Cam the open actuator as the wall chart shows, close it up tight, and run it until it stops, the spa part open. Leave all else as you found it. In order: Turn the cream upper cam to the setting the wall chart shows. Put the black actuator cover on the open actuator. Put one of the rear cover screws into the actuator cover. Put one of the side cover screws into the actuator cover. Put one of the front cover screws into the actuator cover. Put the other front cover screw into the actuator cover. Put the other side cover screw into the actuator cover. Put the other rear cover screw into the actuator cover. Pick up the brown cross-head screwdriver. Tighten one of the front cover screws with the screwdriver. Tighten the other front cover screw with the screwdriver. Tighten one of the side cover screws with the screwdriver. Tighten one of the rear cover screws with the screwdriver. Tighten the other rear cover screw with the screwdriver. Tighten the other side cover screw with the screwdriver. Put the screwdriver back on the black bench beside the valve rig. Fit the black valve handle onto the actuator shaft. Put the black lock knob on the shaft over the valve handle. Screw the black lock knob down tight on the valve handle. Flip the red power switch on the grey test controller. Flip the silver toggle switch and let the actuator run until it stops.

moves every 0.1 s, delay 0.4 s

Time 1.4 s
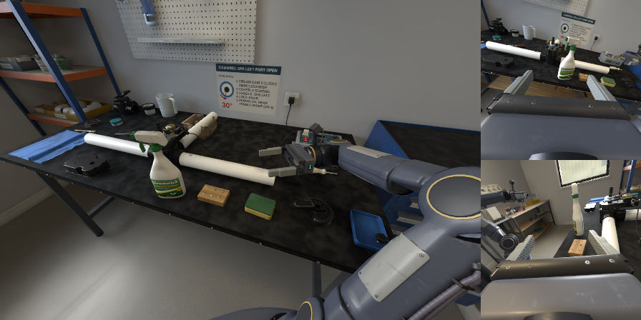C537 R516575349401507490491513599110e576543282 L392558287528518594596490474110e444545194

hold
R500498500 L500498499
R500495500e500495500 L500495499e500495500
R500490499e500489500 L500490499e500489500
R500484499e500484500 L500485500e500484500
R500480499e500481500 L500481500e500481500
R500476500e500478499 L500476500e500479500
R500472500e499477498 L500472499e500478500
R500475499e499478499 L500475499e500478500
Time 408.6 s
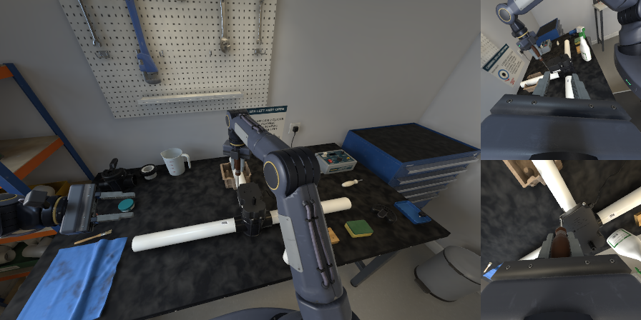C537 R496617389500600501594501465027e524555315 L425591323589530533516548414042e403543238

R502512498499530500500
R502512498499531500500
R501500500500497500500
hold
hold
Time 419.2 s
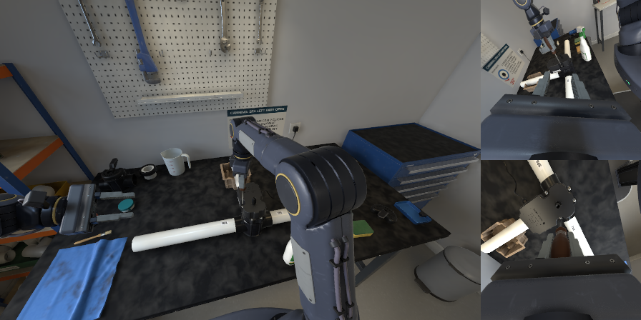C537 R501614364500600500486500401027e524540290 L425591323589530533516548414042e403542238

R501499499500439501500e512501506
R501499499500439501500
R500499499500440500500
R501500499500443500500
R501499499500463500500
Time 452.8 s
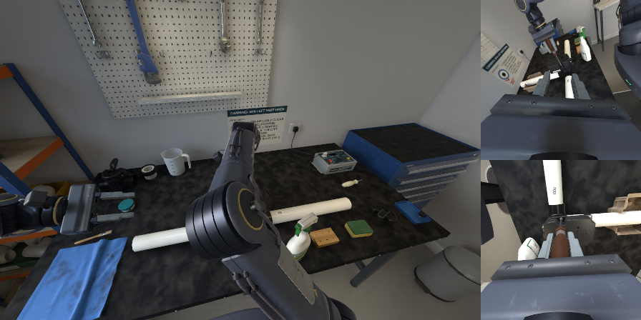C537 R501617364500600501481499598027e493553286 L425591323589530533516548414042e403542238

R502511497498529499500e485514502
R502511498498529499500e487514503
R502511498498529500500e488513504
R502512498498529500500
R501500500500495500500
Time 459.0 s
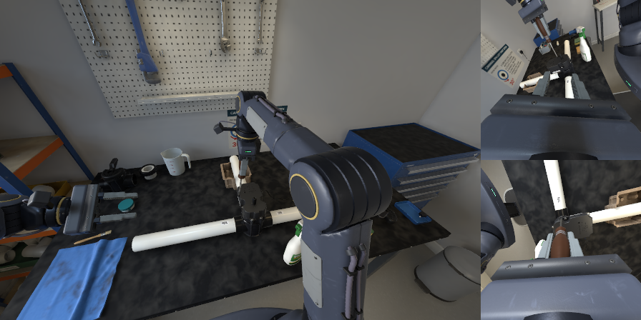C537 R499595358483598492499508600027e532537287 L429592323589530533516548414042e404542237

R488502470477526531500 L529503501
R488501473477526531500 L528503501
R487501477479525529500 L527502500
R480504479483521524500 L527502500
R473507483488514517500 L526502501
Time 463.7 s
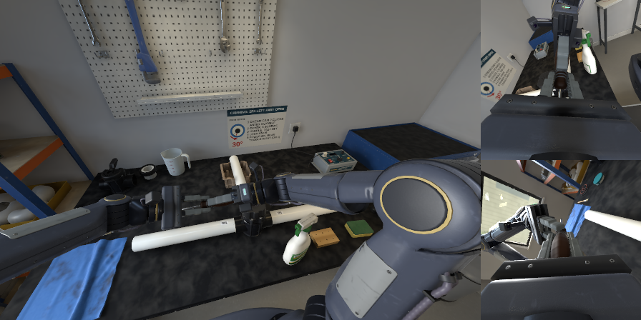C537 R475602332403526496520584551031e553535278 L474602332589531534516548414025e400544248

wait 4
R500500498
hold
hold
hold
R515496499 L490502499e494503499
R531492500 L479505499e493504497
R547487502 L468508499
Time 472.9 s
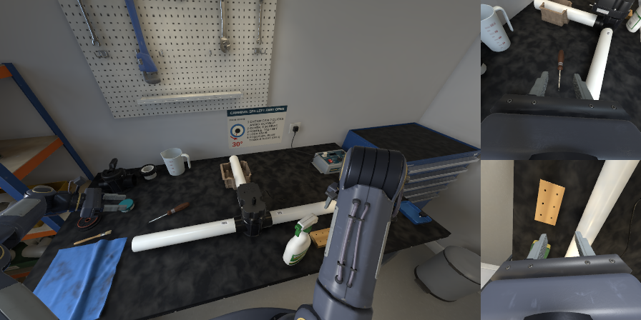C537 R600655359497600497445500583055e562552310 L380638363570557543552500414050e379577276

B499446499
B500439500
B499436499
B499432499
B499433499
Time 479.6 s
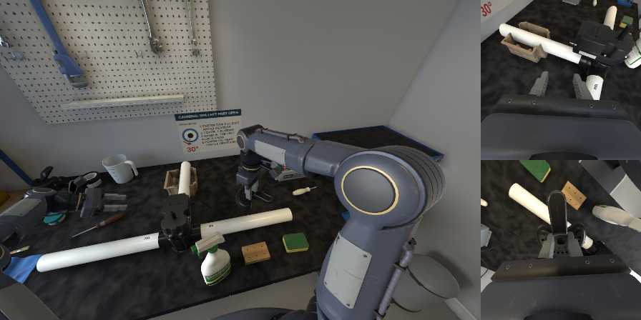C537 R506616351504600497446500416026e546537288 L380638363570557543552500414050e379577276

R447502470500466502500e475504501
R448503468500466502500
R450503467500467502500
R460502473500473502500
R472501480500480502500
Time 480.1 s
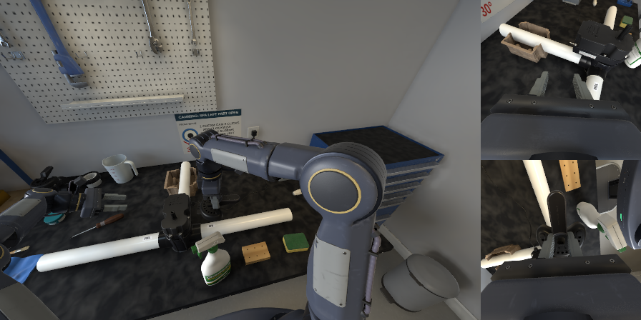C537 R472615339502600500515499401026e531539291 L380638363570557543552500414050e379577276

R486500489500490501500
R496500496500497501500
R501499499
hold
hold
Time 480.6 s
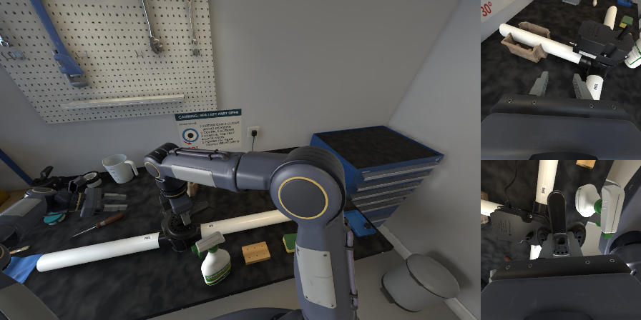C537 R454616327500600500554500416026e523541292 L380638363570557543552500414050e379577276

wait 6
R503499499
hold
hold
hold
R492501510498500500500
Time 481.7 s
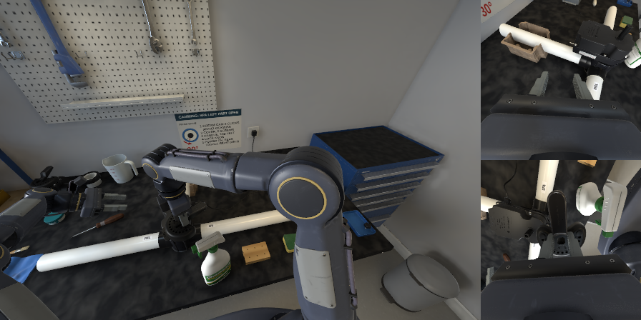C537 R453616327500600500555500416026e522541292 L380638363570557543552500414050e379577276

R482503522496500500500
R472505533494501501500
R468505537494501502500
R471507535494501502500
R477508528495501501500
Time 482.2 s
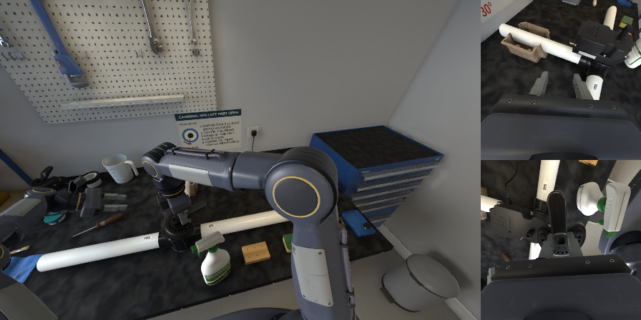C537 R451617330500600498555499416026e521542294 L380638363570557543552501414050e379577277

R488508515
R495508505
R501506500
R502504499
R501504500
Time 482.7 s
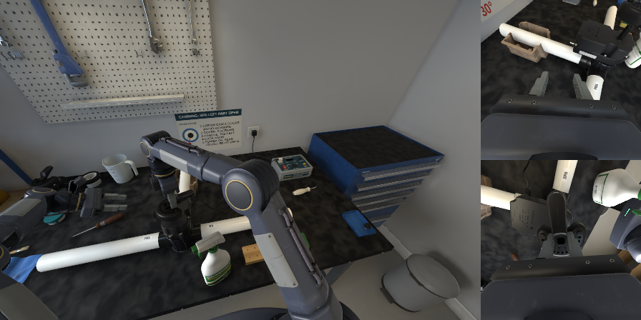C537 R437620347498599488554491416026e504558307 L380638363570557543552500414050e379577276

R501504499
R502503499
R502502499
R501502498
hold
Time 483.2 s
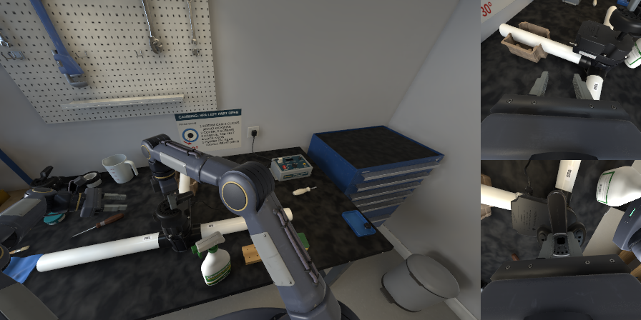C537 R436624347498599488554491416026e502561309 L380638363570557543552500414050e379577276

R501500497
R501501496
R501501496
R501501496
R501501496
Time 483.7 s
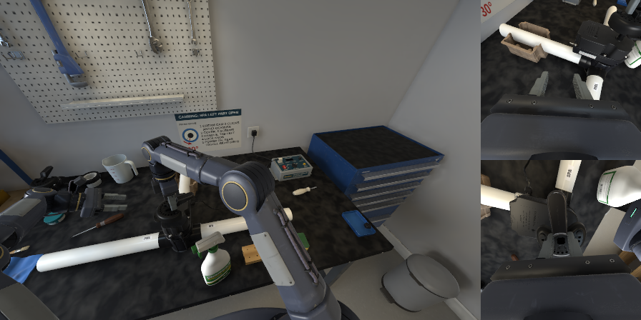C537 R436625347498599488553491416026e502561309 L380638363570557543552500414050e379577276

R501501496502500500500
R501501495504499499500
R501500495506499498500
R502499496506500498500
R502499497505500499500
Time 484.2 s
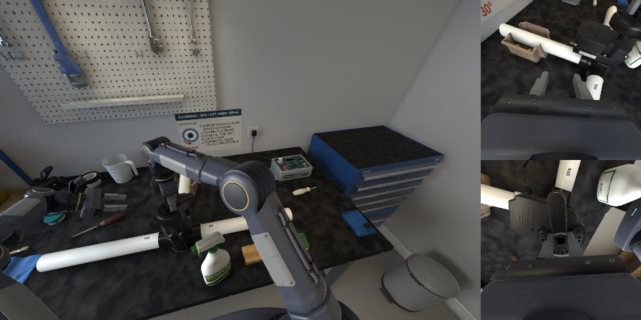C537 R436625346498599490553493416026e503560308 L380638363570557543552500414050e379577276

R502500498503500499500
R502500499
hold
R502500499
hold
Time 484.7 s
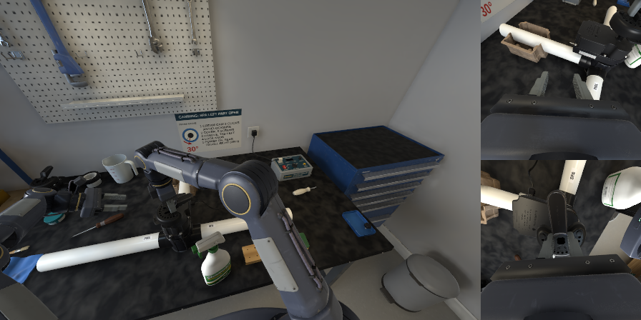C537 R436626346500600500554500416026e503557305 L380638363570557543552500414050e379577276

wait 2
R502501499
R502504499
R502505499
R502505499
R502505499
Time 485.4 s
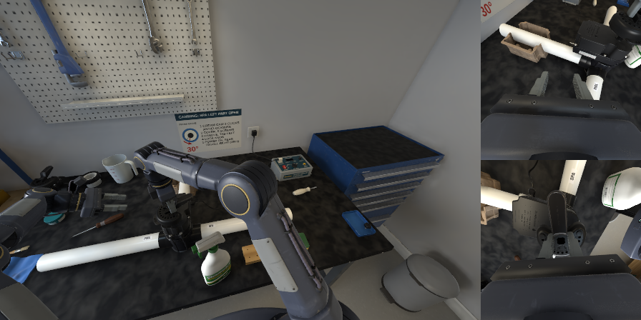C537 R436626346500600500554500416026e502557305 L380638363570557543552500414050e379577276

R502506499
R502505499
R502505499
R502505499
R502505499
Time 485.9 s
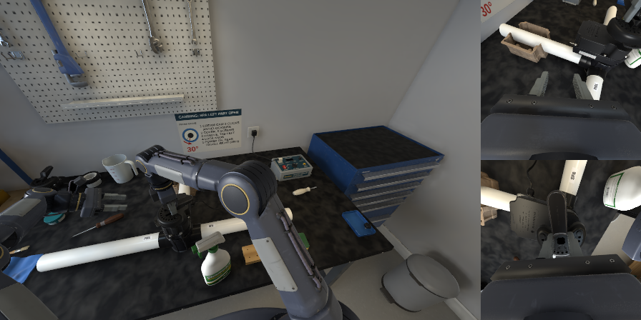C537 R436629346500600500554500416026e502557305 L380638363570557543552500414050e379577276

R502505499
R502505499
R502505499
R502507499
R502509499
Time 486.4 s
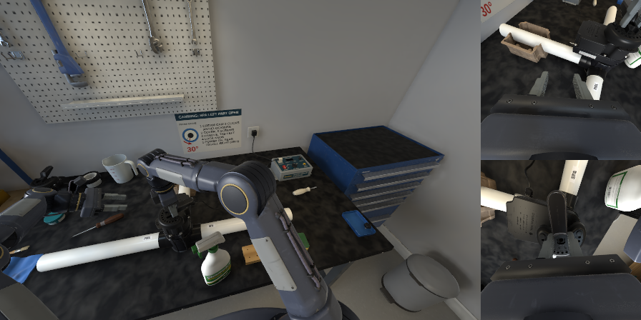C537 R436633346500600500554500416026e502558306 L380638363570557543552500414050e379577276

R502511499
hold
R502511499
hold
hold
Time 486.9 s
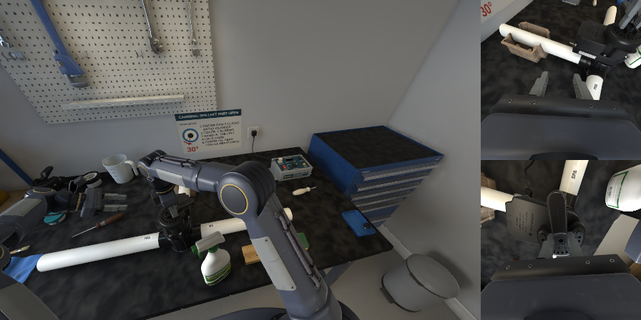C537 R436633346500600500553500416026e502558306 L380638363570557543552501414050e379577277

R502503499
R502498499
R502496499
hold
hold
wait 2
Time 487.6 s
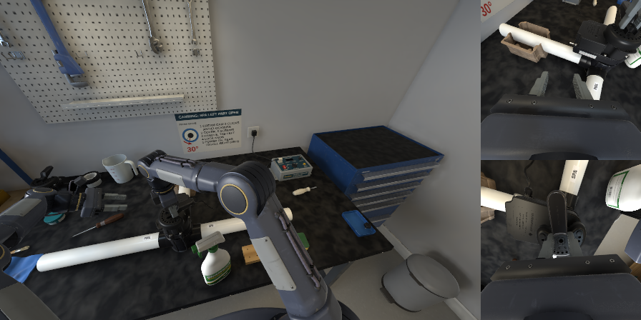C537 R436633346500600500553500416026e502558306 L380638363570557543552500414050e379577276

R502499499500500500500
hold
hold
hold
hold
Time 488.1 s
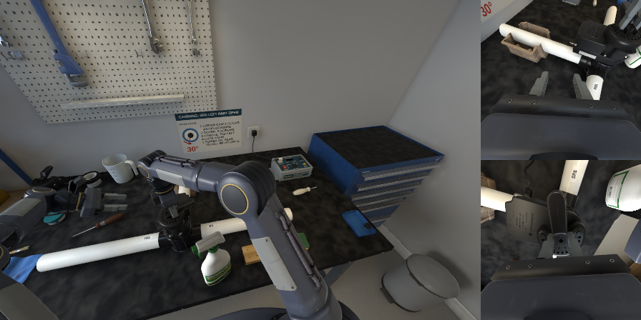C537 R436633346500600500553500416026e502558305 L380638363570557543552500414050e380577276

hold
hold
hold
hold
hold
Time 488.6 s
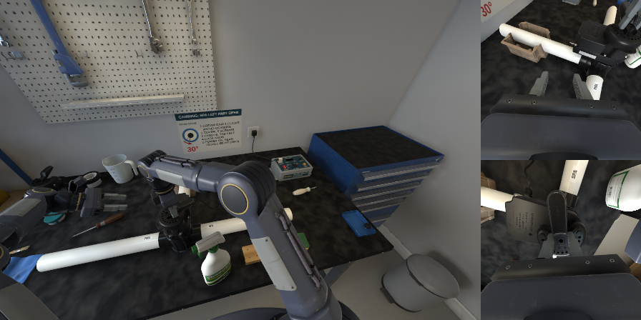C537 R436633346500600500553500416026e502558306 L380638363570557543552500414050e380577276

hold
hold
R502499499500500500512
hold
hold
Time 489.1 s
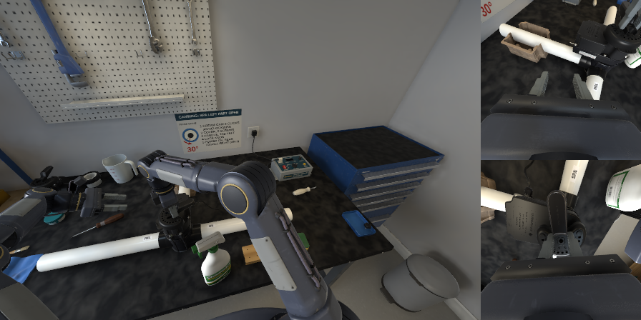C537 R436633346500600500553500416026e502558306 L380638363570557543552500414050e380577276

hold
hold
hold
hold
hold
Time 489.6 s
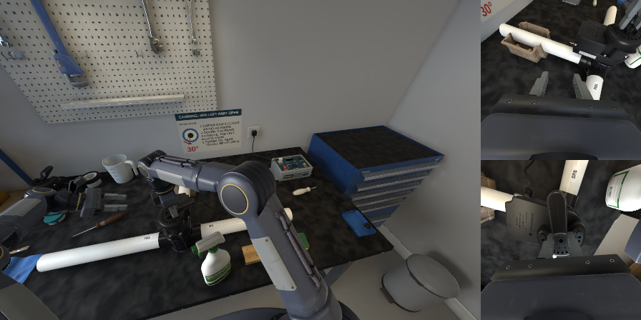C537 R436633346500600500553500415030e502558306 L380638363570557543552500414050e379577276

R501498499
R501490499
R502480499
R504465499
R508455499
R526462501500502500500
R548478502500505500500
